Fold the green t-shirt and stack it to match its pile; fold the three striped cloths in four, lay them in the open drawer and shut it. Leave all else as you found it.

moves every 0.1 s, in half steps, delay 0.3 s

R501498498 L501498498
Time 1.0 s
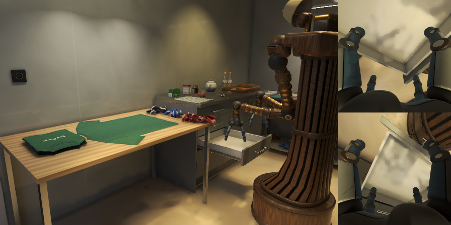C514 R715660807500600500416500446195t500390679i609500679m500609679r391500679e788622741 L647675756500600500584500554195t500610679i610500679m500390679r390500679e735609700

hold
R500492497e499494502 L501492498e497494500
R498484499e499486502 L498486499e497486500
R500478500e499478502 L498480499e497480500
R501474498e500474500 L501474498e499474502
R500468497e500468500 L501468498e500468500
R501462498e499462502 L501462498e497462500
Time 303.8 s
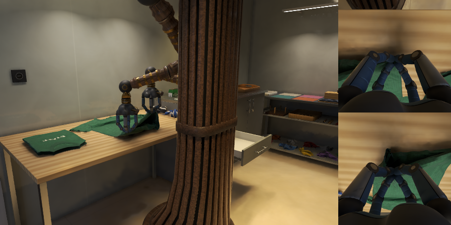C514 R468598671500600500400500498005t500487673i510497672m499512672r487501672e564539633 L433617615500600500501500400007t500513673i512500672m500486673r487500672e529505612

R491468506 L497488498
R491468506 L497488498
R491468506 L498488496
R493468507 L496488495
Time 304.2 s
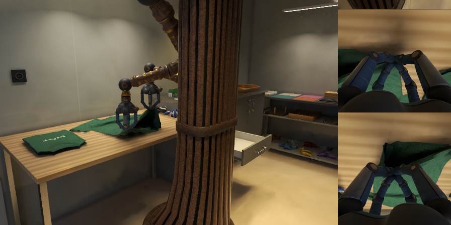C514 R466592672500600500400500498005t500487673i510497672m499512672r487501672e562539634 L433614616500600500501500400007t500513673i512500672m500486673r488500672e529505613

R493468507 L495488497
R494468505 L495488497
R494470505 L496488495
R497480505 Li470500477
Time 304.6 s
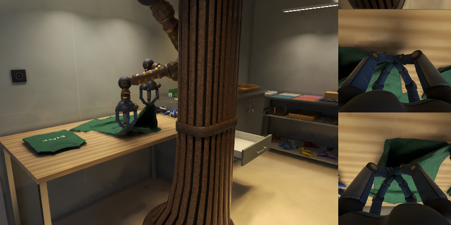C514 R464586673500600500400500498005t500487673i510497672m499512672r487501672e558540637 L433612616500600500501500400007t500513673i512500672m500486673r488500672e529504614

hold
hold
hold
Rm500471477r530499478
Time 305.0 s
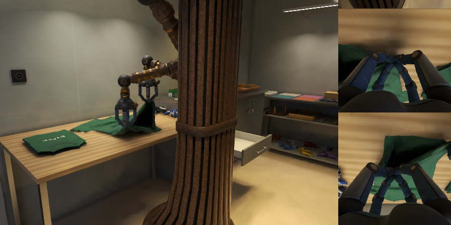C514 R463580675500600500400500498005t500487673i511497672m499512672r487501672e555540638 L432609616500600500501500400007t500513673i512500672m500486673r488500672e530503614

hold
hold
hold
hold
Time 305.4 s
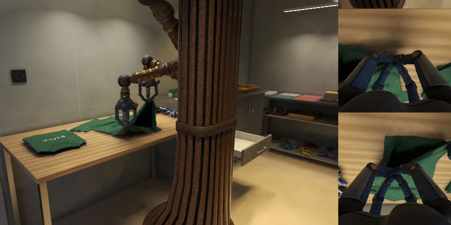C514 R463580675500600500400500498004t500488672i511497672m500512672r487501672e555540638 L432609617500600500501500400007t500513673i512500672m500486673r488500672e530503614

hold
hold
hold
hold
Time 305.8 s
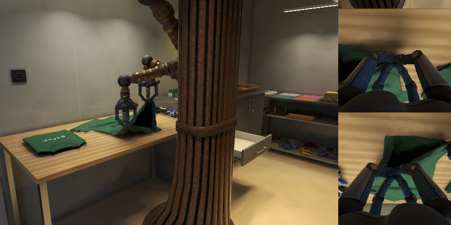C514 R463580675500600500400500498004t500488672i511497672m500512672r487501672e555540638 L432609616500600500501500400007t500513673i512500672m500486673r488500672e530503614

R497510493 L497506493
R492524487 L499510492
R490528483 L500510490
R490528483 L500510490
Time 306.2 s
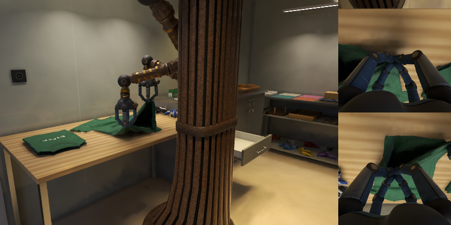C514 R462580674500600500400500498004t500488672i511497672m500512672r487501672e555540638 L432609617500600500501500400007t500513673i512500672m500486673r488500672e530503614

R491528481 L500512493
R491528481 L500510493
R491530481 L500510493
R491530481 L501510496t500480486
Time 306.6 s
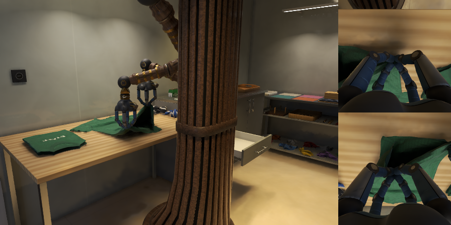C514 R460586671500600500400500499004t500488672i511497672m500512672r487501672e556540638 L432611615500600500501500400007t500513673i512500672m500486673r487500672e529504614

R491528481 L501508496
R489526480 L501508496
R489528480 L502508494
R491528481 L502508494
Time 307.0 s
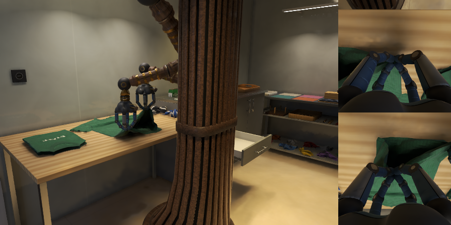C514 R458593668500600500400500499004t500488672i510497672m500512672r487501672e556540638 L432614615500600500501500400007t500513673i512501672m500486673r487500672e529505613

R496530485 L501510496
R498532489 L501510496
R500532490 L502508494
R501530488 L502506494
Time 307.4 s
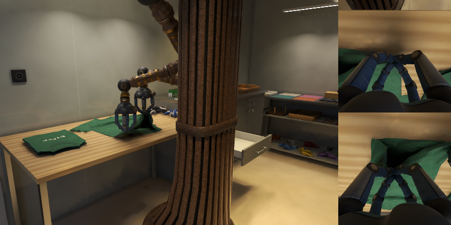C514 R456600664500600500400500499004t500488672i510497672m500512672r487501672e556540637 L432616614500600500501500400007t500513673i512501672m500486673r487500672e528506612

R501532488 L499508494
R500532490 L499508494
R500532490 L500508493
R500530490 L502508494
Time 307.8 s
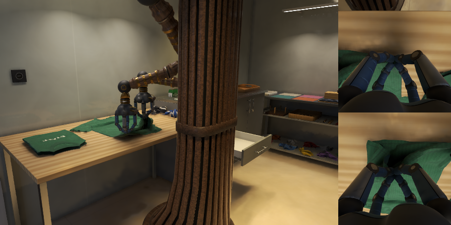C514 R456607662500600500400500498004t500488672i510497672m500512672r487501672e556540637 L432618613500600500501500400007t500513673i512501672m500486673r487500672e528507612

R501530488 L502508494
R501532488 L502508494
R500532490 L502508494
R499528492 L502508494
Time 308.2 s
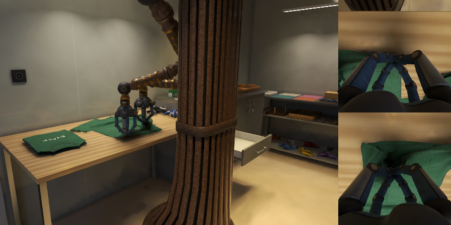C514 R455615660500600500400500499004t500488672i510497672m500512672r487501672e557540637 L432620612500600500501500400007t500513673i512501672m500486673r487500672e527507611

R500516493
hold
hold
L501500498
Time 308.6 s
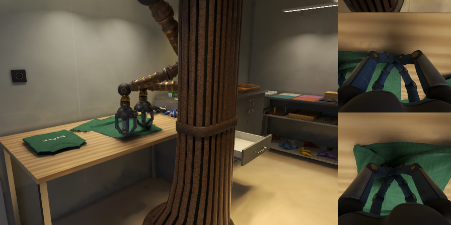C514 R455621659500600500400500498004t500488672i510497672m500512672r487501672e556540637 L432622611500600500501500400007t500513673i512501672m500486673r487500672e527508610

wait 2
R500500500
hold
R500500500
hold
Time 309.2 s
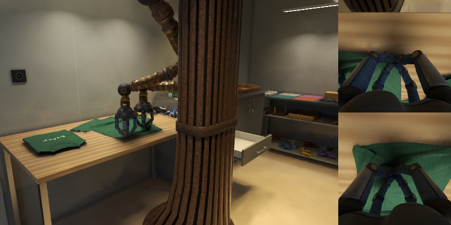C514 R455622658500600500400500498004t500488672i510497672m500512672r487501672e556540637 L432622611500600500501500400007t500513673i512501672m500486673r487500672e527508610

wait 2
Rt500515490i476503482m500475481r526499482
Rt500501498i493503495m500492494r510499494
Rt500485505i514503505m500513504r489499504
Rt500480506i522503507m500521506r481499506
Rt500479507i524504508m500523507r478500507
Rt500490503i514501504m500514504r486500504
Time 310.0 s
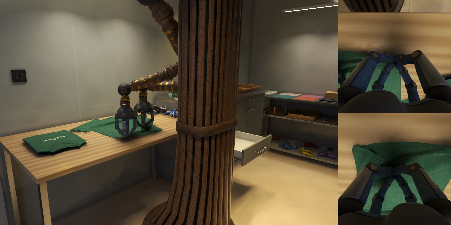C514 R455622659500600500400500498006t500487673i511497672m500512673r486501673e556540637 L432622611500600500501500400007t500513673i512501672m500486673r487500672e527508610

Ri505500501m500505501r495500501
Rt500501500
Ri499500500m500499500r501500500
hold
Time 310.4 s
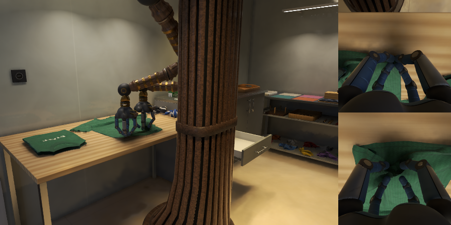C514 R455622659500600500400500498048t500466679i533500679m500534679r466500679e556540637 L432622611500600500501500400007t500513673i512501672m500486673r487500672e527508610

hold
R503486500
R506472499
R507468497
R508470499
R507470500
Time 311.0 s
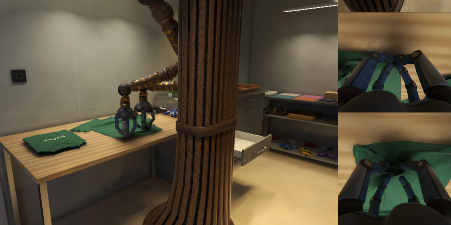C514 R455621659500600500400500498046t500467679i533500679m500533679r467500679e557540637 L432622611500600500501500400007t500513673i512501672m500486673r487500672e527508610

R510472500
R525482503
R539492508
R545494510
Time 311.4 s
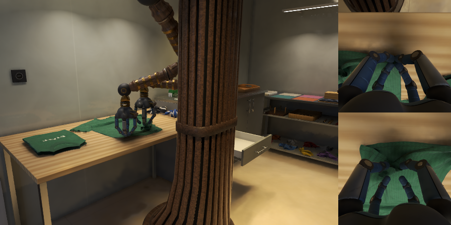C514 R457614659500600500400500499046t500467679i533500679m500533679r467500679e558540636 L432622611500600500501500400007t500513673i512501672m500486673r487500672e527508610

R547494509
R547496509
R545496510
R545494510
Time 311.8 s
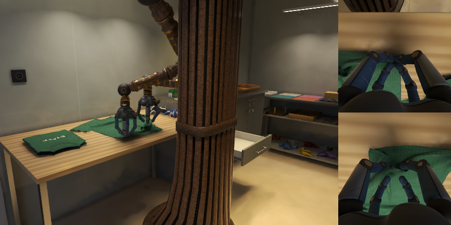C514 R464611661500600500400500498046t500467679i533500679m500533679r467500679e565539632 L432622611500600500501500400007t500513673i512501672m500486673r487500672e527508610

R546494511
R546496511
R541496507
R525496503
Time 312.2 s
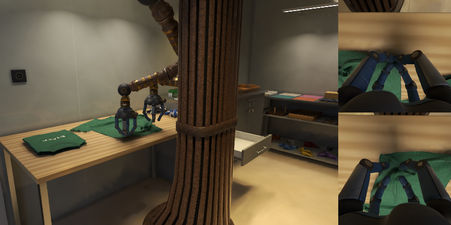C514 R475610663500600500400500498046t500467679i533500679m500533679r467500679e573538628 L432622611500600500501500400007t500513673i512501672m500486673r487500672e527508610

R507498500
hold
R500500497
hold
